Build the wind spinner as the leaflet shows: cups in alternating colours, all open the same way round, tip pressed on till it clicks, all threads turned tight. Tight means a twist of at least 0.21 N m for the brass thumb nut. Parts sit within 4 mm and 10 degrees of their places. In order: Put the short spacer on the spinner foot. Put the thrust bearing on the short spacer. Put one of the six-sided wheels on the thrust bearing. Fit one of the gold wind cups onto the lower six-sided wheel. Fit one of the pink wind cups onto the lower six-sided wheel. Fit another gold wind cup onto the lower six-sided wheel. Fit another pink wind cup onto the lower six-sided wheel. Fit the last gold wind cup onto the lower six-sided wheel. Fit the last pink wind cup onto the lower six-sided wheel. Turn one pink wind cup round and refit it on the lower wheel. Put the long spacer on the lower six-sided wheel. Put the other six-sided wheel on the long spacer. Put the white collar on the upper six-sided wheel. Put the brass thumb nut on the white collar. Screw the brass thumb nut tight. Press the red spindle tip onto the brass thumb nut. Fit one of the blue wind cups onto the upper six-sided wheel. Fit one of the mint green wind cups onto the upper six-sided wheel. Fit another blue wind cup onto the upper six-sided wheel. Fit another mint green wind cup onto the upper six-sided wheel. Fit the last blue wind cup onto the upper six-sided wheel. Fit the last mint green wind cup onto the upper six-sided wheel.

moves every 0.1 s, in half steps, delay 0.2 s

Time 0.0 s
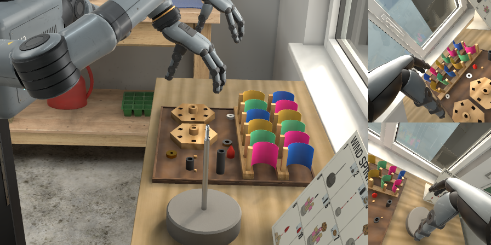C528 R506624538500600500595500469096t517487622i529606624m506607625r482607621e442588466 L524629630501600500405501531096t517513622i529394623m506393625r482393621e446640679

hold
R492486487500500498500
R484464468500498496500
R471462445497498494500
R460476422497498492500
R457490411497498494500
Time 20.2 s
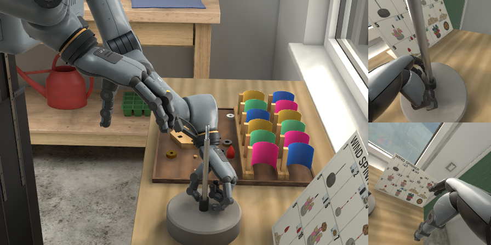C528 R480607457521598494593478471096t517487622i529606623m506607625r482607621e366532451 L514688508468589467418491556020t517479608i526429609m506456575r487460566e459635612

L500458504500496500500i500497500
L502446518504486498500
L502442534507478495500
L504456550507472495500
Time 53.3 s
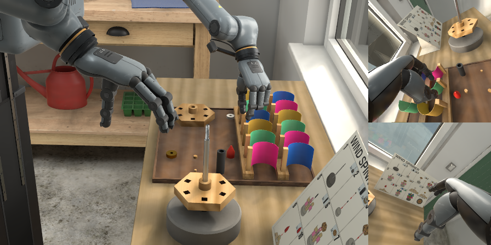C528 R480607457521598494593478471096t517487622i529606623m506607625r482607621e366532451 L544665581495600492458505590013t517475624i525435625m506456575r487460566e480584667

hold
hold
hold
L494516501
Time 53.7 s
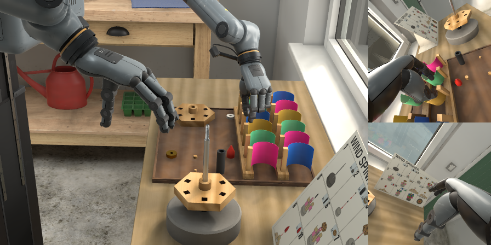C528 R480607457521598494593478471096t517487622i529606623m506607625r482607621e366532451 L547670589500600494465506593012t517474624i525434625m506456575r487460566e479586667

L490532501500498500500
L492536501
L498530500t500496500i500502500
L500528500t500494500i500505500
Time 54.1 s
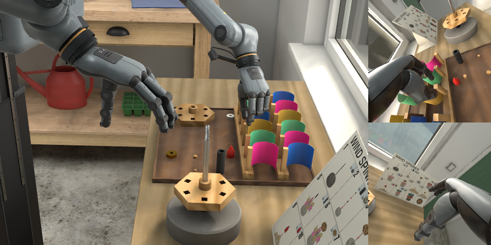C528 R480607457521598494593478471096t517487622i529606623m506607625r482607621e366532451 L546674589500600494464506593012t517474624i525434625m506456575r487460566e479587667

L500526500
L500516500t500495500i500505500
Lt500495500i500505500
Lt499495500i499505500
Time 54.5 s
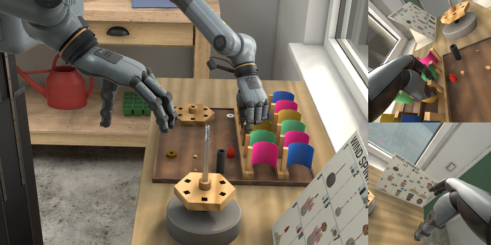C528 R480607457521598494593478471096t517487622i529606623m506607625r482607621e366532451 L545680589500600494464506593005t517469624i525438625m506456575r487460566e479591665

Lt500497499i500503499
Lt501490496i499509496m500500498r500500499
Lt502484494i499515493m500500497r500500497
Lt503482493i499517492m500500497
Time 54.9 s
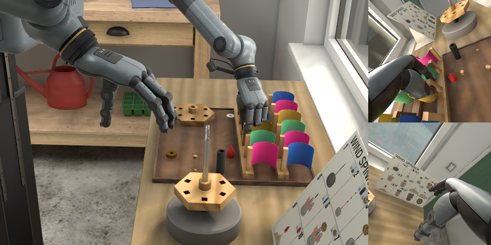C528 R480607457521598494593478471096t517487622i529606623m506607625r482607621e366532451 L545681589500600494464506593001t517466624i525441626m506456575r487460566e479592665

L500496500i499517493m500500497r500500497
L498494500t503483494m500500497r500500497
L500490500m500500497r500500497
L500488500m500500497r500500497
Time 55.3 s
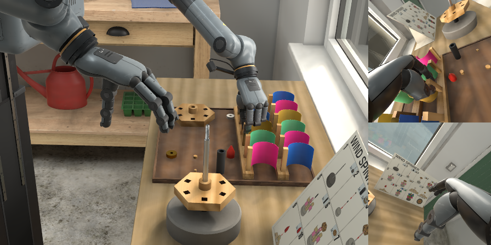C528 R480607457521598494593478471096t517487622i529606623m506607625r482607621e366532451 L545681589500600494464506593000t516464623i524443624m506456571r487460563e478592665

L500482498
L498476500t504483494m500500497r500499497
L500468500
L500460500
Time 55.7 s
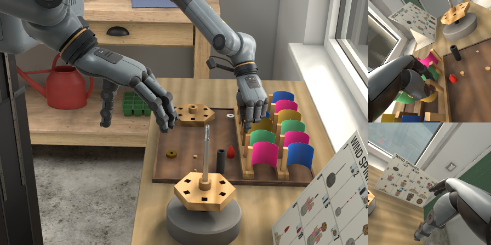C528 R480607457521598494593478471096t517487622i529606623m506607625r482607621e366532451 L545679589500600494464506593000t516464623i524443624m506456568r487460560e478590666

L498442496m500499498r500499499
L497426488500504502500e505452511
L494418470500508500500
L488420451500512500500
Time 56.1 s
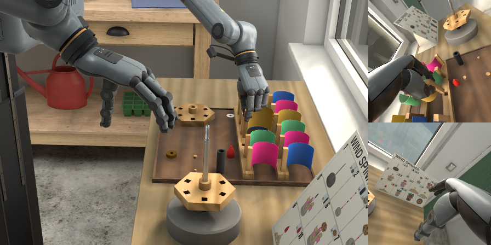C528 R480607457521598494593478471096t517487622i529606623m506607625r482607621e366532451 L545668588500600494464506593000t515464623i524443624m506456565r487459557e478584668

L483436430500514500500
L479456414500516500500
L476476404500516500500
L476490400500516500500
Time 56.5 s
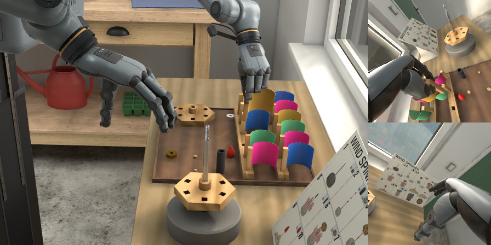C528 R480607457521598494593478471096t517487622i529606623m506607625r482607621e366532451 L542652578500600494472506596000t515464623i524443624m506455564r487458557e481578668

L476496400500516500500
L474498400500518500500
L474498400500518498500t506483494r500499500
L476496400500516498500
